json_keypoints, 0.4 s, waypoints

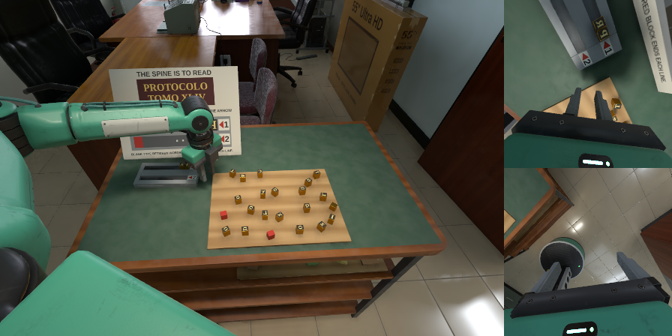R 404 -413 324, 0 0 -100, 0 -100 0, 110. L 535 375 63, 0 0 -100, 98 -20 0, 26. Base. Head 25 45. Camera 128 34 600, 64 30 -71, 42 -91 0
{"right": {"points": [404.1, -413.4, 444.4, 403.8, -348.3, 324.4, 403.8, -478.3, 324.4]}, "left": {"points": [534.9, 375.0, 183.3, 557.5, 370.8, 63.2, 512.0, 380.1, 63.3]}, "base": [0.0, 0.0, 0.000], "head": [0.437, 0.783]}

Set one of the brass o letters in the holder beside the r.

{"right": {"points": [403.9, -413.9, 444.3, 403.7, -348.8, 324.4, 403.7, -478.8, 324.3]}, "left": {"points": [519.4, 276.8, 180.5, 535.7, 261.1, 60.3, 501.4, 292.3, 60.6]}}
